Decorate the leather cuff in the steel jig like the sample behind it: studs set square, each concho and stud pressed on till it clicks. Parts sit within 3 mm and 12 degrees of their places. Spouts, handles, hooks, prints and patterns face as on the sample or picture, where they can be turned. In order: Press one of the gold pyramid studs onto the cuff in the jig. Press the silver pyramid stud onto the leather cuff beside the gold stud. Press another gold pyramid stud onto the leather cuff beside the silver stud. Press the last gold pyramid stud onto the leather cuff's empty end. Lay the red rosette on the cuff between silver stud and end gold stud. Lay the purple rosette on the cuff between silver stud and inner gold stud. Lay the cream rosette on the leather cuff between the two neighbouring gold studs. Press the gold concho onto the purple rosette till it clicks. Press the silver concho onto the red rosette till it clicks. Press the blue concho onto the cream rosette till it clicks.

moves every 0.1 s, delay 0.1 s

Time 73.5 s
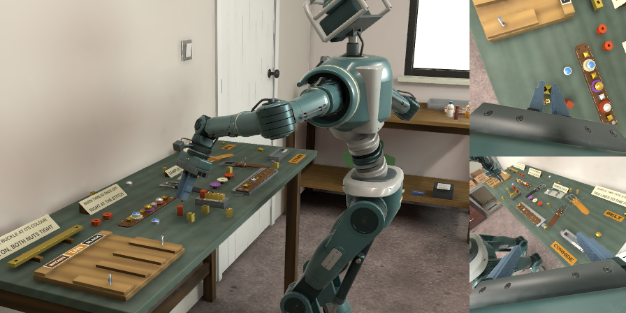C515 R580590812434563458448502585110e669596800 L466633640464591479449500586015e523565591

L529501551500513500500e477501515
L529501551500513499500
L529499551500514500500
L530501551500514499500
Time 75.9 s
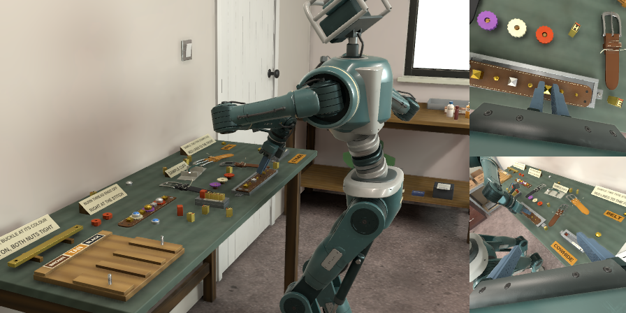C515 R580590812434562458448502585110e669596801 L524645741463591517542500591015e494582678

hold
hold
L500503500
L500506499
L500507499
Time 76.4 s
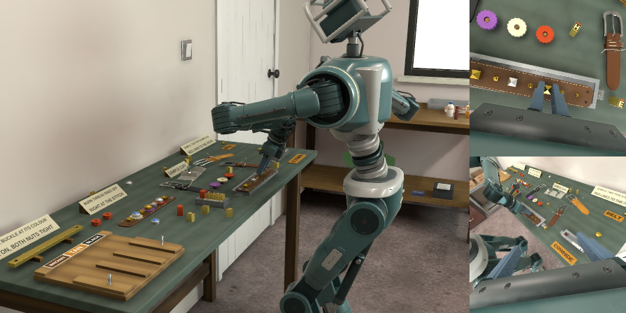C515 R580590812434562458448502585110e669596801 L524646741463591517542500591015e494582678

L500506500
L500506500
L500507500
L500510500
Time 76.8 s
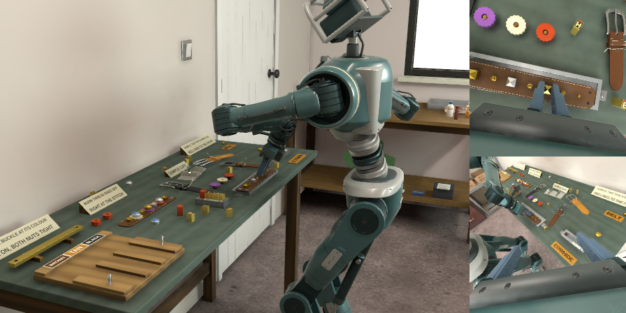C515 R580590812434562458448501585110e669596801 L524648741462591518542500591015e494583678

L500512500
L500515500
L500517500
L500518499
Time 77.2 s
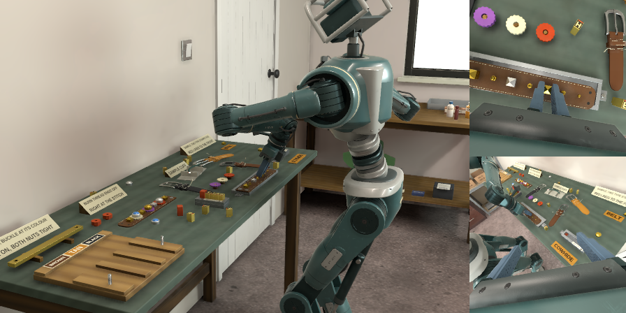C515 R580590811434562458448501585110e669596800 L524648741461590518541500591015e494583678

hold
hold
L500513499
L500509499
L500504499
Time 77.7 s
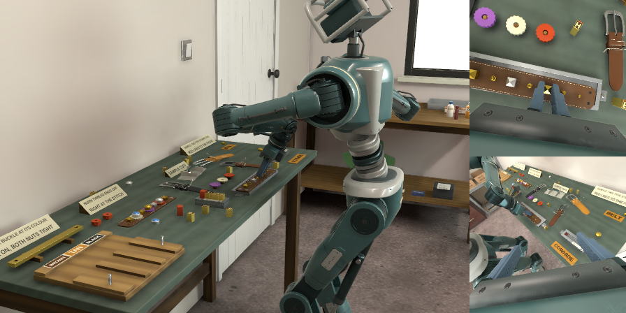C515 R580590811434562458448501585110e669596800 L524648741461590518542500591015e494584678

L500500499499501499510
L500499499499501499508
L500499500500500500500
hold
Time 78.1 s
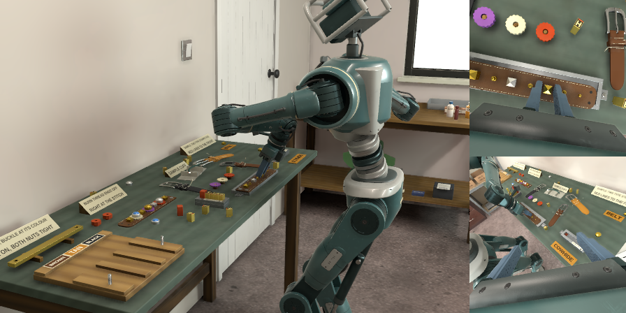C515 R580590812434562458448502585110e669596801 L524648740462591517542500591023e494583678

hold
hold
L500494500
L500486500
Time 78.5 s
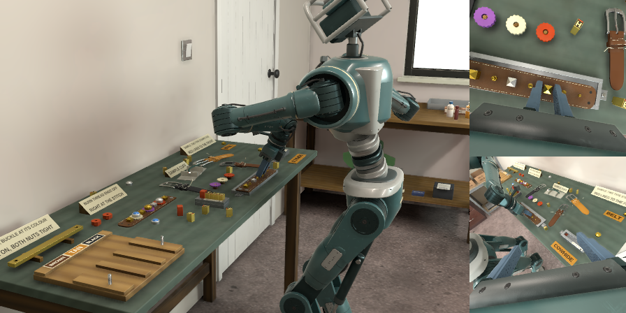C515 R580590812434562458448502585110e669596801 L524647740462591518542500591023e494583678

L499475499500501500500
L498465497500502500500e493478495
L493458488500503500500e491471486
L486459479500504500500
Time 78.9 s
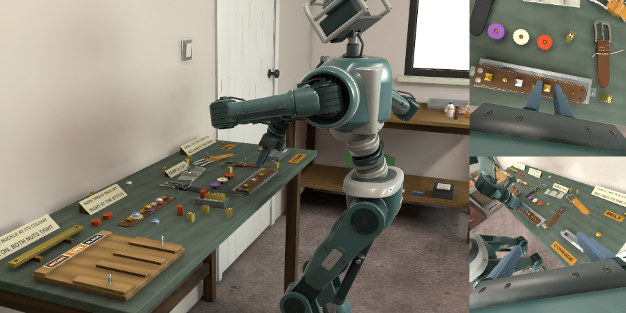C515 R580590812434562458448502585110e669596801 L524635739462591519544500590023e493578677

L477471467500505500500
L471485459500504500500
L469495455499504500500
L468499455499504500500
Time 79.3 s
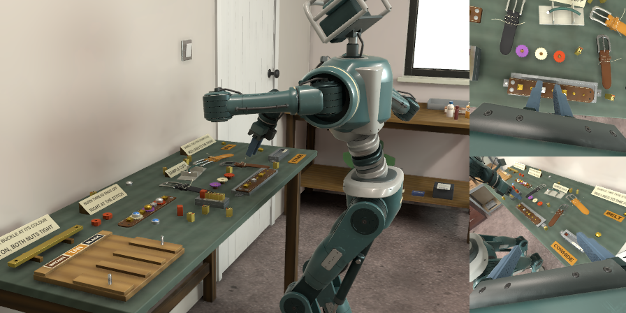C515 R580590812434562458448502585110e669596801 L512625723464591521550500587023e488568650

L468500455500504500500e514491424
L468500454500504500500e522489426
Re500499499 L468500454500505500500
L468500454499505500500
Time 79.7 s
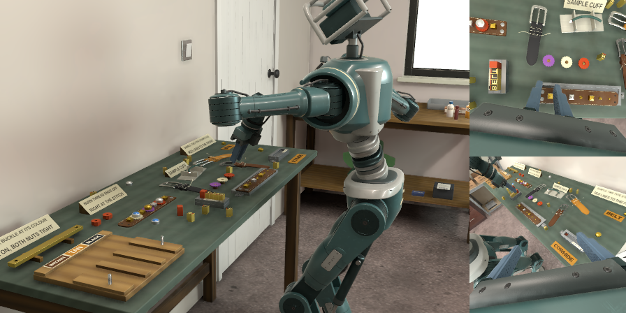C515 R580590812434562458448502585110e669597801 L498624704466591524556499583023e497564619

L467501453499504501500
L468501454500504500500
L471500459500504500500
L476499465500503501500
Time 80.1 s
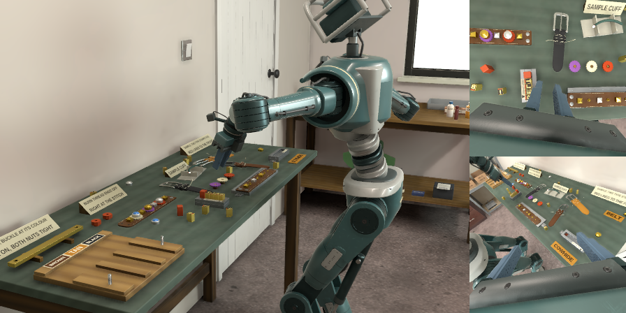C515 R580590812434562458448502585110e669596800 L487625687467591526560499580023e510563602

L483500475
L489500484500501500500
L495500493
hold
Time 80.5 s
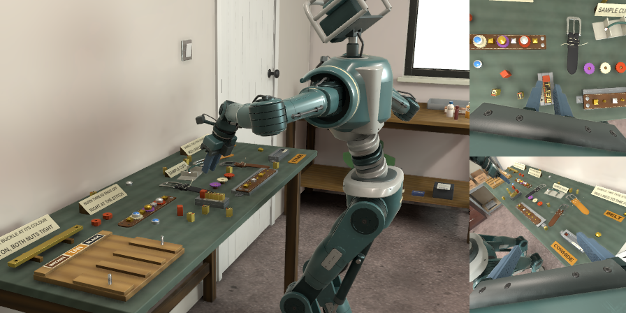C515 R580590812434562458448502585110e669596800 L480624678467591527562499578023e521563593

L500500500
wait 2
R499500501
R498501503499501500500
R495503506498503500500e496505502
R492505509496504501500e493509503
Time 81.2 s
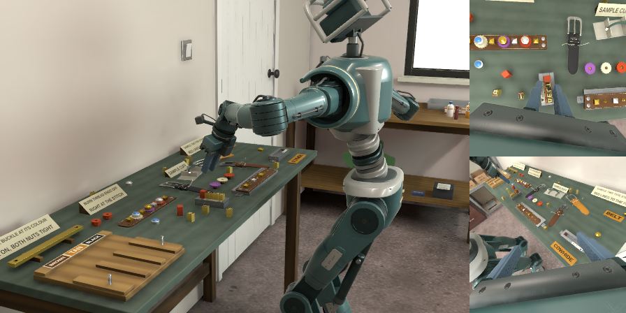C515 R580590812434562458448502585110e669596801 L480624678467591527562500578023e521563593

R489506512495505501500e490511504
R486508515494507500500e488512505
R483510517493508500500e486513505
R480513518492508500500e483514506
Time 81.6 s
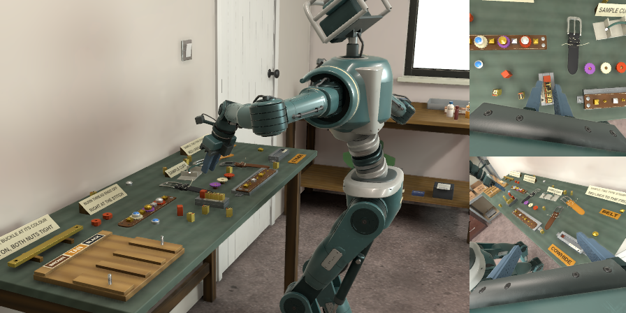C515 R574594818430558460456509589110e663602803 L480624678467591527562500578023e521563593

R476515520491509499500e480515508
R472518521490510498500e477516509
R469520520490510498500e474515510
R465521519491509497500e472514510
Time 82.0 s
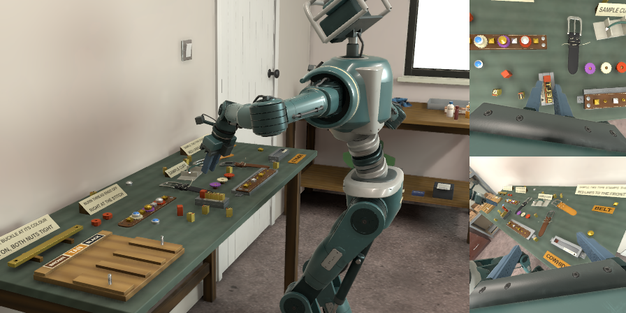C515 R564601826425554461468522592110e654608807 L480625678467591527562500578023e521563593

R462522518491509495500e469512512
R459524517491509494500e467510513
R457525516492509493500e465509513
R455525514493509492500e464506513
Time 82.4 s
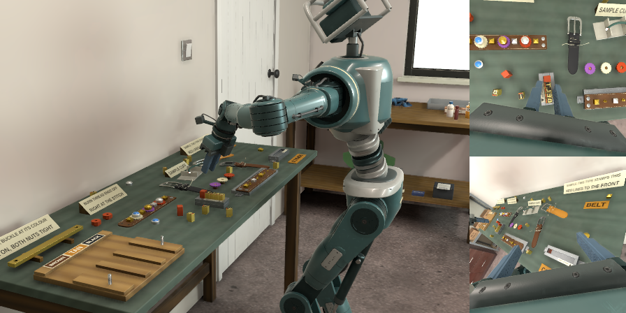C515 R547611833425554463482537591110e640612813 L480625678467591527562500578023e521563593

R454524513495509491500e463502513
R454523512497509490500e463499513
R455522512499509490500e463496513
R457520512501509490500e464493513
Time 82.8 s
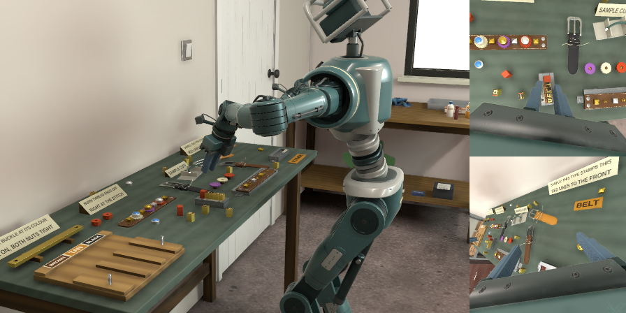C515 R530620838428561467496544590110e628613817 L480624678467591527562500578023e521563593

R460518513503509490500e466490512
R463515515504509490500e467487512
R467512517506509490500e469485511
R470508519508510491500e472483511
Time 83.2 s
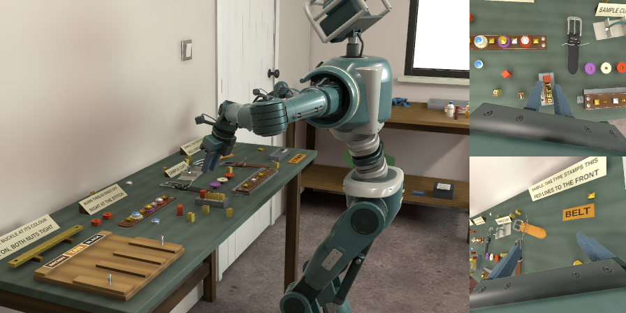C515 R513628843434572477514541590110e613609823 L480624678467591527562500578023e521563593

R475505521509510492500e475482509
R479502524510510493500e477482508
R482499525510509494500e479481507
R485496525510509495500e482481507
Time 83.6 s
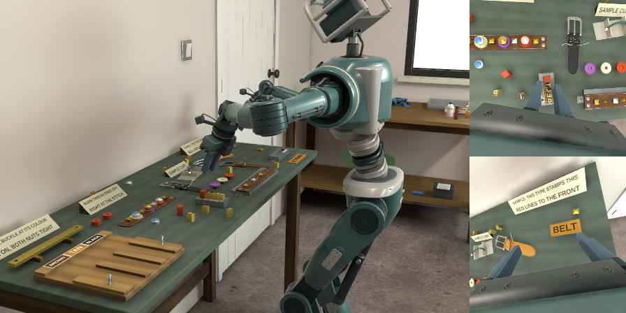C515 R501630854443582498532524591110e599599827 L480624678467591527562500578023e521563593

R489493525510508496500e485482506
R492493524510508496500e488484505
R494492522509507497500e490486504
R496492519507506498500e492488503
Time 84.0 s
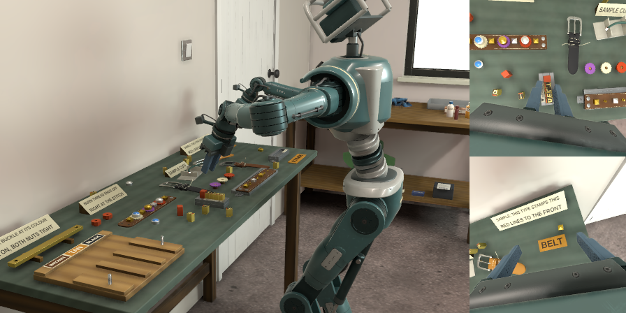C515 R497628863449585514543510590110e595594829 L480625678467591527562500578023e521563593

R497492515506504499500e495491502
R498495512505503499500e496493502
R499497507503502499500
R500498503
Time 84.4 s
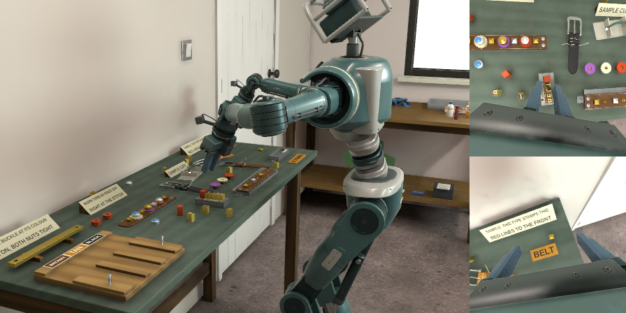C515 R495625870452584526549500587110e592589830 L480625678467591527562499578023e521563593

hold
R500500500
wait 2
R499503500
R500508500
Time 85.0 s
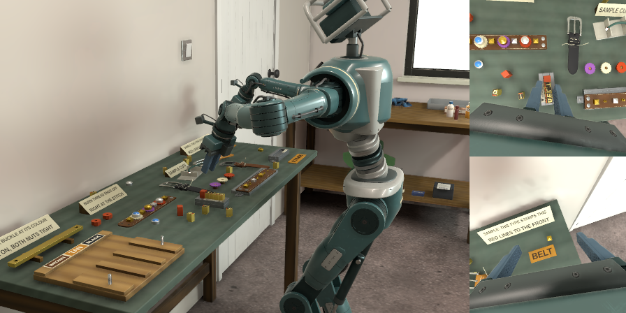C515 R495624871453584527549500587110e591589830 L480624678467591527562500578023e521563593

R500519500
R500529500500500500460
R500532500500500500460
R500526500500500500460
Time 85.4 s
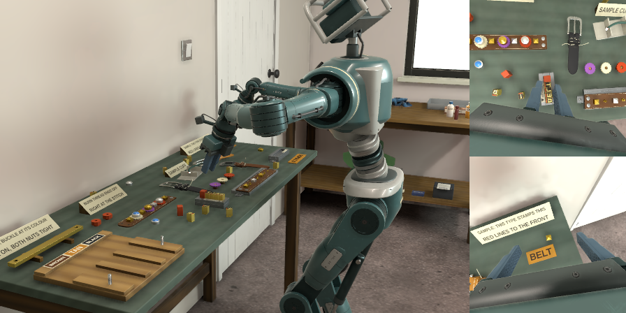C515 R495631870453584527549500587110e591591829 L480624678467591527562500578023e521563593

R500517500500500500460
R500509500500500500460
R500503500500500500460
R500501500501500500460
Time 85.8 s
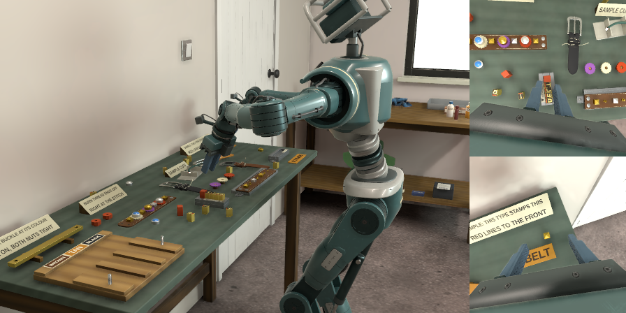C515 R495640870453584527549500587070e591594828 L480624678467591527562500578023e521563593

R500500500501500500460
R500500500500500500467
hold
hold
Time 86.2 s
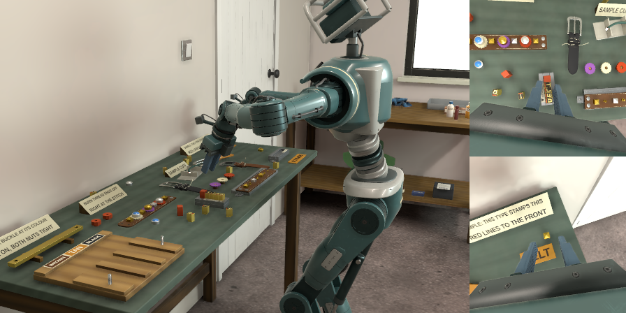C515 R495640870453584527549500587034e591594828 L480624678467591527562500578023e521563593

hold
hold
R498502500
R497505500500501500500
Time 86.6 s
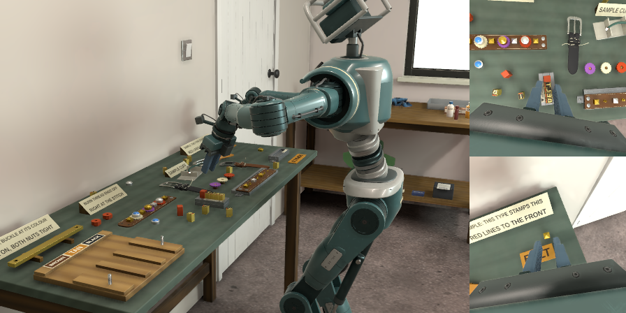C515 R495640870453584527549500587023e591594828 L480624678467591527562500578023e521563593

R494509501
R492512502
R491515502
R492515504
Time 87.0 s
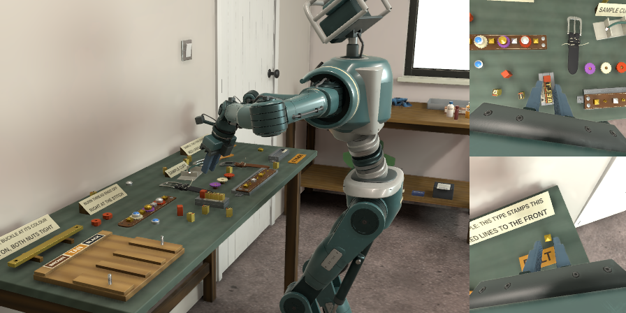C515 R492644871453584527550500587023e588595827 L480624678467591527562500578023e521563593

R492515504
R492513504
R494510503
R496507503
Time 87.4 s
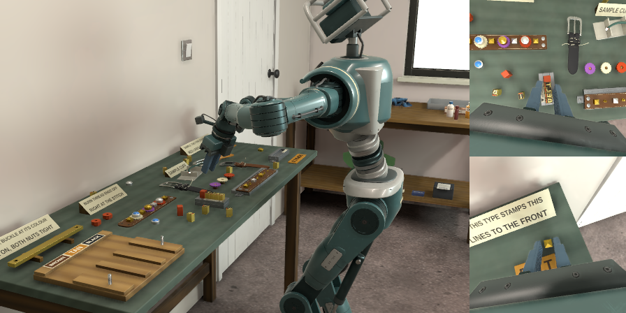C515 R489650873453584527550500587023e582596824 L480624678467591527562500578023e521563593

R499504502500501500500
R499501500
hold
R500500500500500500477
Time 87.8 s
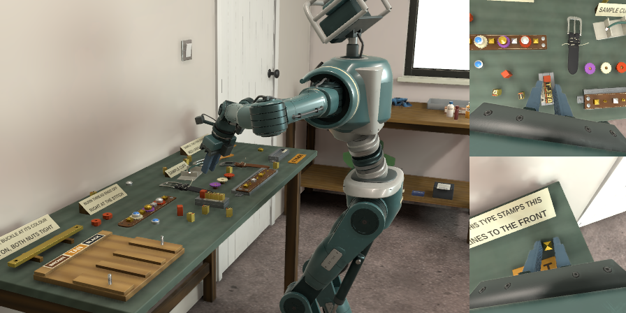C515 R488651873453584527551500586023e580596823 L480624678467591527562500578023e521563593

hold
hold
hold
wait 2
R503495499
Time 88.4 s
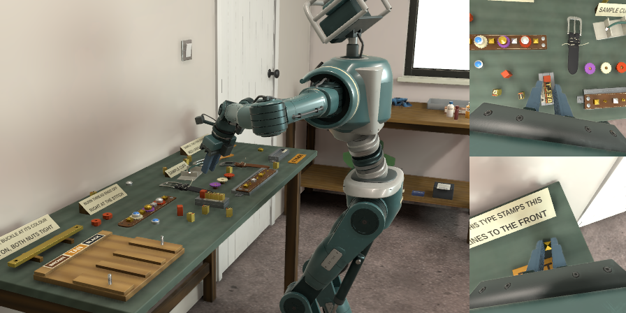C515 R488651873453584527550500586014e580596823 L480624678467591527562500578023e521563593

R506489497
R511480493
R516473488500499500500
R521468480
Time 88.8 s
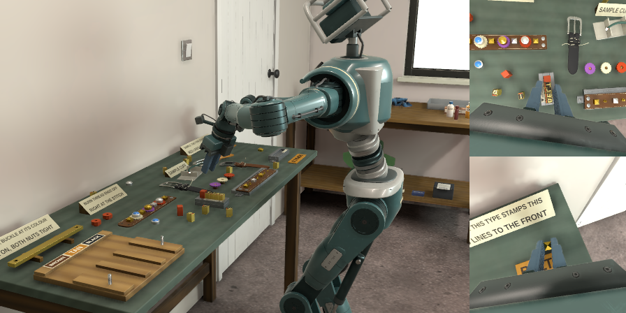C515 R492645871453584528551500586014e588595827 L480625678467591527562499578023e521563593

R524469471500498500500
R523476461
R521486453499498499500
R518495449
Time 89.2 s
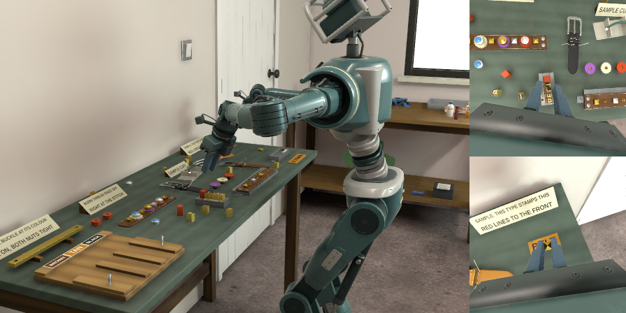C515 R501634858452583527549500587014e603593831 L480624678467591527562499578023e521563593

R516499448
R516501447500499500500
R516502447500498500500
R516502447
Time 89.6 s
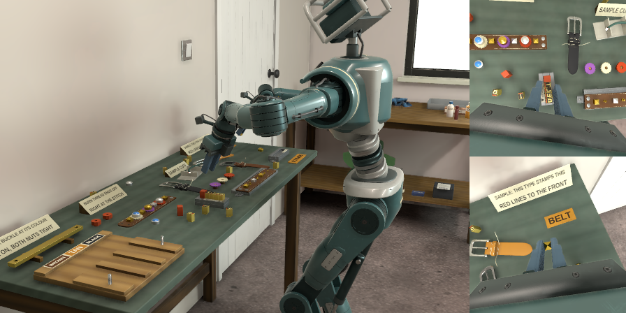C515 R507633839452583527548500588014e608594831 L480625678467591527562499578023e521563593

R515501448499499499500
R515501447499499499500
R515501448499498499500
R516501448
